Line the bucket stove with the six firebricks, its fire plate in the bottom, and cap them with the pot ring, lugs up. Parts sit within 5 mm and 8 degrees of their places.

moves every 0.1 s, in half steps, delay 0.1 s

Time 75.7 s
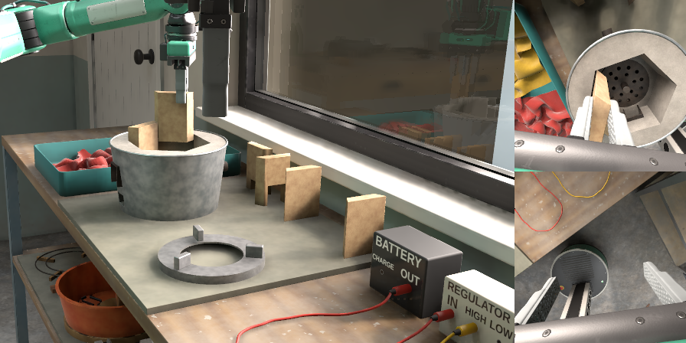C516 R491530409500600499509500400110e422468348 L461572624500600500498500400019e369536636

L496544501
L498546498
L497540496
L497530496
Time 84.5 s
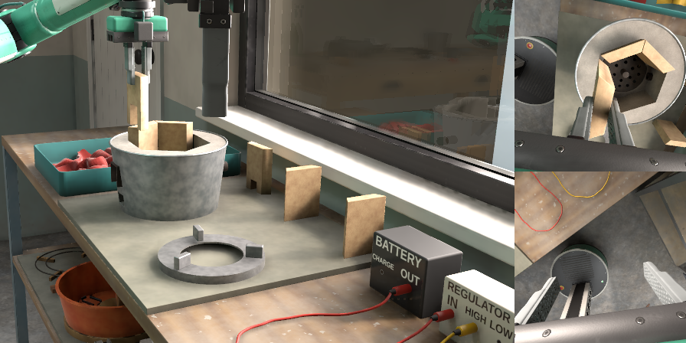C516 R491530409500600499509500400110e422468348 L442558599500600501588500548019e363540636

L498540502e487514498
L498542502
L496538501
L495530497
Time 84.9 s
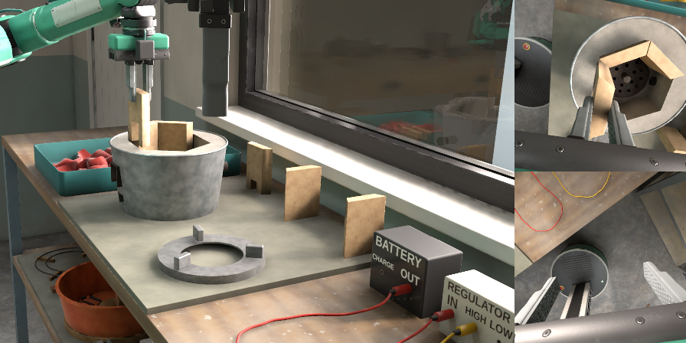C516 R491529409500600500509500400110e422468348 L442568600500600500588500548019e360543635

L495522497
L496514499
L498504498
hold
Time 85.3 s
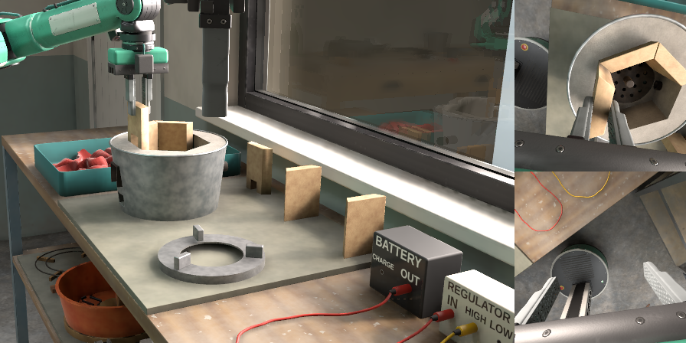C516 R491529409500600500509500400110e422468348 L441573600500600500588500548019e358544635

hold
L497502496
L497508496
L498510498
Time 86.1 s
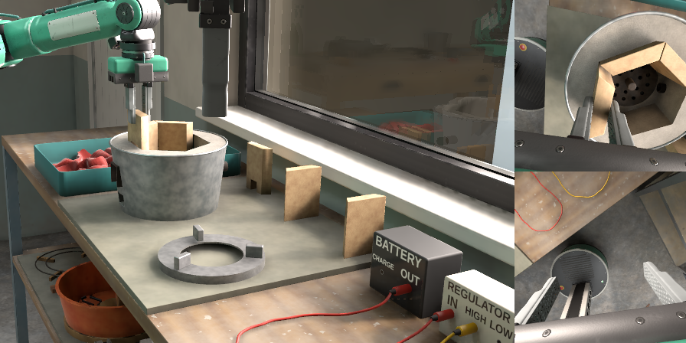C516 R491530409500600500509500400110e422468348 L441578600500600500588500548019e357544634

L497528496
L498528498
L498524498
L498518498e498504500
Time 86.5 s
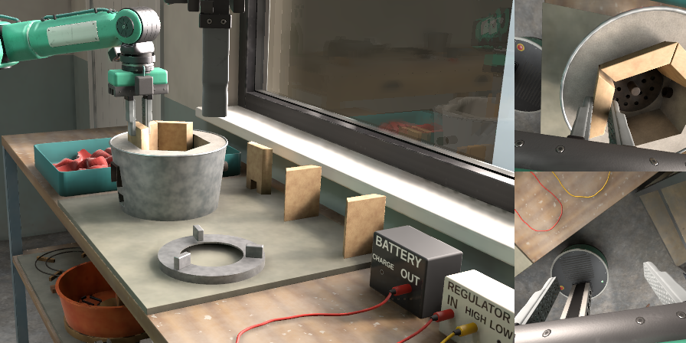C516 R491529409500600500509500400110e422468348 L441585600500600500588500548019e355544634

L498512498e502506500
L498504498
hold
hold
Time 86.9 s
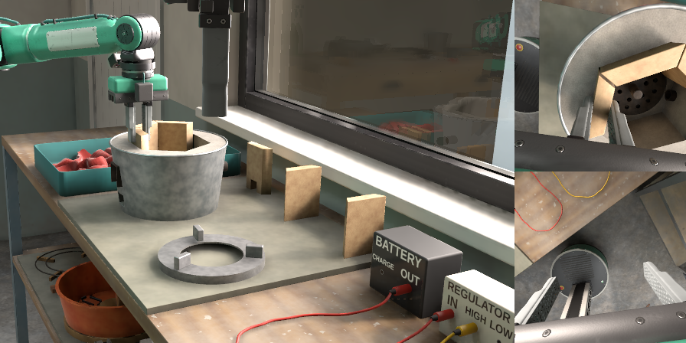C516 R491529409500600500509500400110e422469348 L441586600500600500588500548019e355545634

L498500498500500500519
hold
hold
hold
L498490498
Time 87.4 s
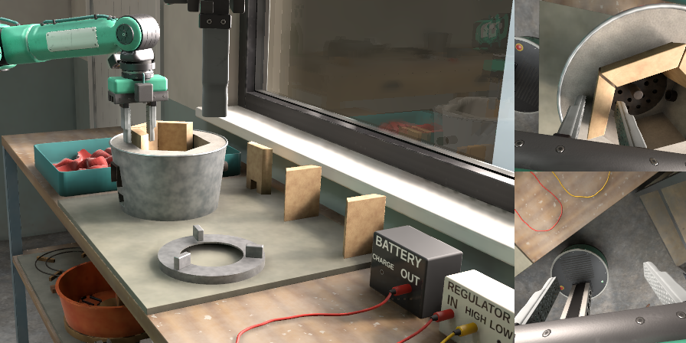C516 R491530409500600500509500400110e422469348 L441587600500600500588500548038e355545634

L498478498
L502458500500498500506
L511438504
L528436517
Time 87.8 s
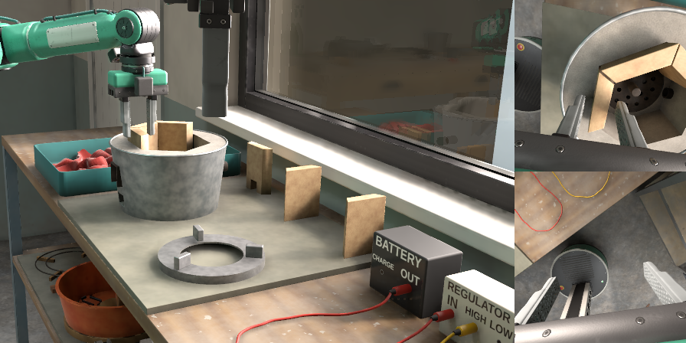C516 R491529409500600500509500400110e422469348 L442580600500600500587500549044e358544635

L551452532500498500500
L570474545
L582490553500496500500
L587498556502496500500
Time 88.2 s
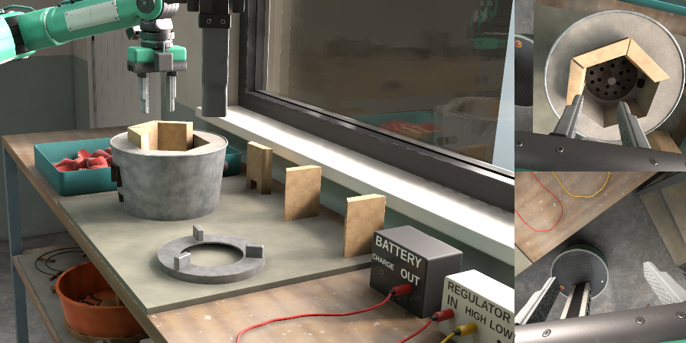C516 R491530409500600500509500400110e422469348 L455572608500600500587500550044e370536636

L589498556502496500500
L589498556502496500500e573458496
L587500556502496500500e576458493
L586508554502496498500e575464489
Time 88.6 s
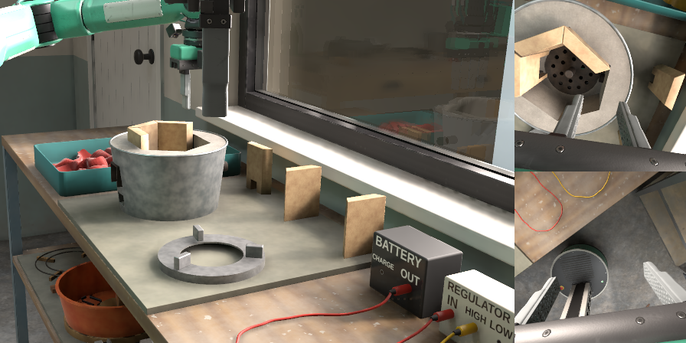C516 R491529409500600499509499400110e422468348 L475572621499600500585501553044e386528635

L584524554502496498500e575470485
L580538551502496498500e574482483
L570554545e574496483
L557566538502498498500e562500483
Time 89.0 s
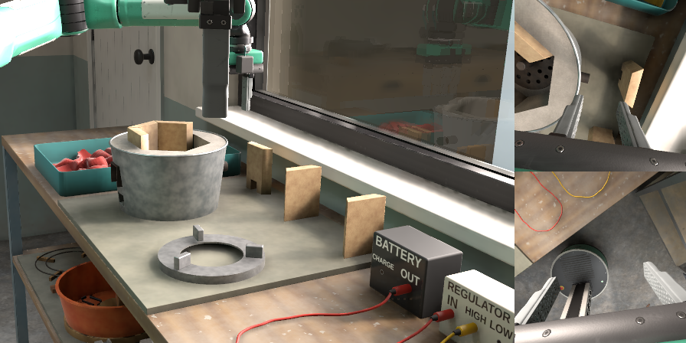C516 R491529409500600500509500400110e422468348 L494578632499600500583501556044e402524632

L542566528502498498500e552510485
L526552519e536510489
L512536508e523510493
L502518502
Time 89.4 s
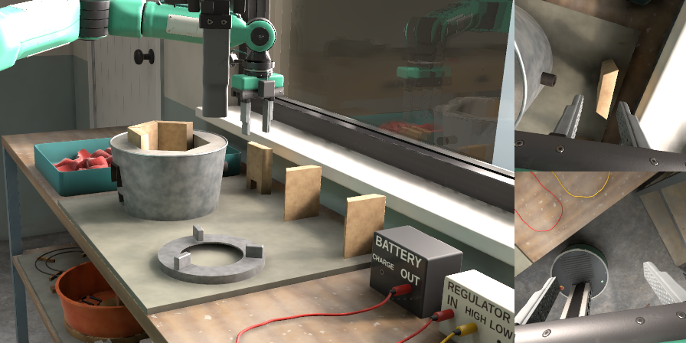C516 R492530409500600499509500400110e422469348 L502591637500600500583500556044e409525630

L498506500
hold
hold
hold
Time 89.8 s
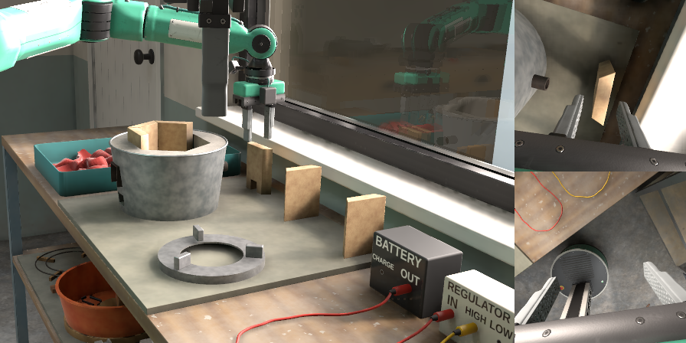C516 R491529409500600500509500400110e422469348 L503593638500600500583500556044e409526630

L502506498
L504516497
L504526497500498500500
L502528498
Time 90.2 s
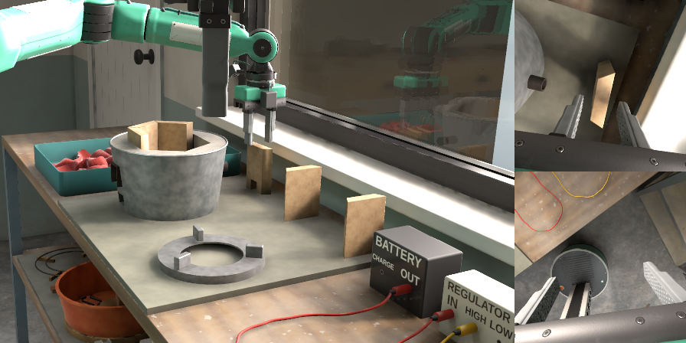C516 R491529409500600500509500400110e422469348 L504597638500600500582500557044e411527629

L500524498
L498514498
L498506498
hold
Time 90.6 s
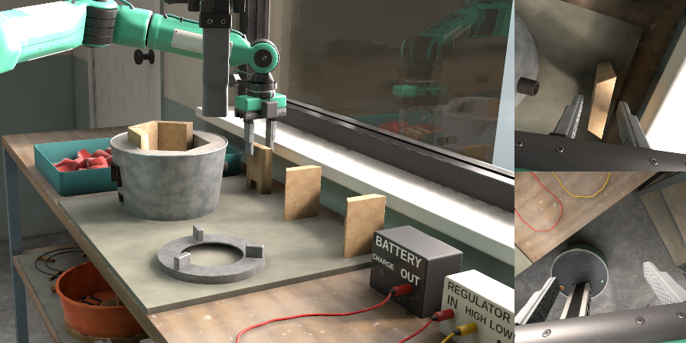C516 R491529409500600499509500400110e422469348 L504601638500600500582500557044e411528629

hold
L498496498500500500460
L498496498500500500460
L498496498500500500460
hold
L500498498502500500468
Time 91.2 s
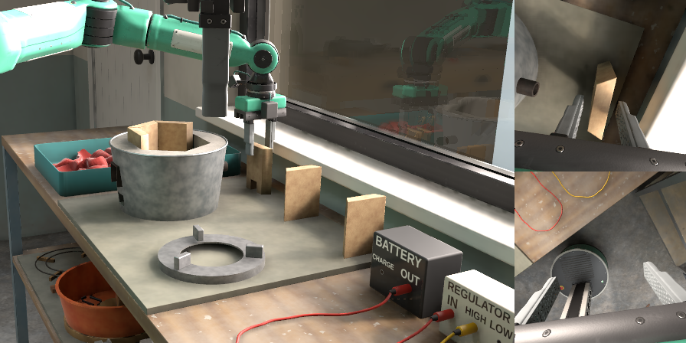C516 R491529409500600500509500400110e422469348 L504601638500600500582500557021e411528629

hold
L498498498500500500500
hold
hold
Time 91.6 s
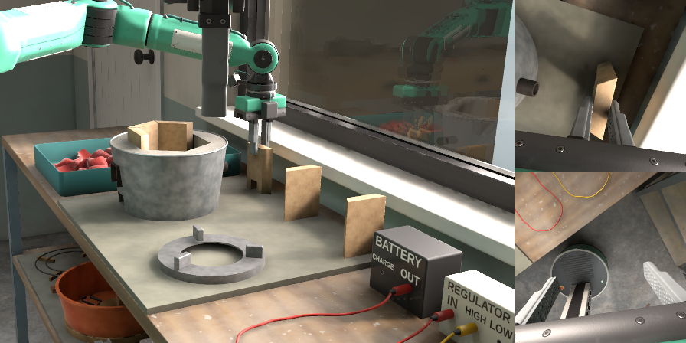C516 R491530409500600500509500400110e422469348 L504601638500600500582500557019e411528629

hold
L498486498
L498468498
L499440496
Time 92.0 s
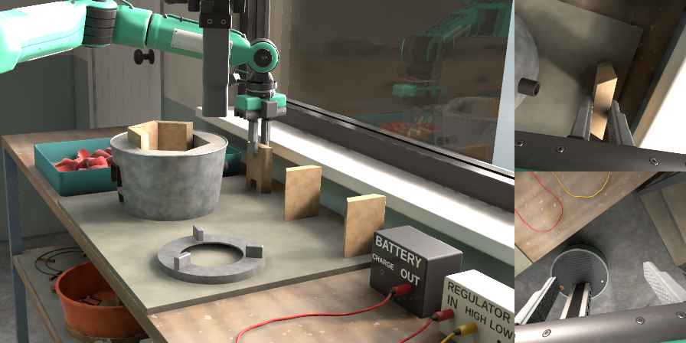C516 R492530409500600499509499400110e422469348 L504599638500600500582500557019e411528629

L497414495e500472498
L487400488e488468500
L476398480500502500500e480474504
L462404473500504500500e471482508
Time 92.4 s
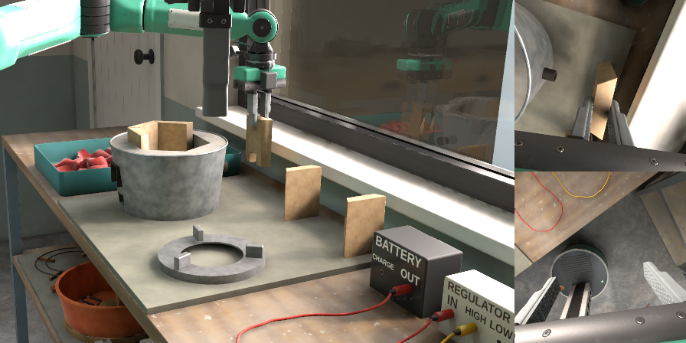C516 R491530409500600499509500400110e422469348 L501579636500600500583500556019e407522630

L452410467500504500500e463484509
L443418459500504500500
L433428452500506500500
L426442448500506500500
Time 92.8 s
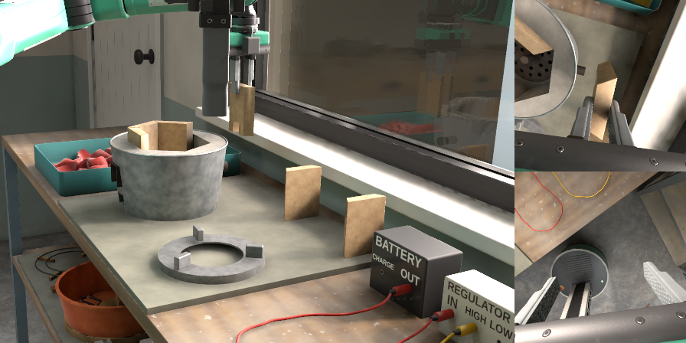C516 R491529409500600499509500400110e422468348 L489562628500600501585499553019e396521633

L423454444498506500500
L431472449498506500500
L440486457500506502500
L457494468500504502500
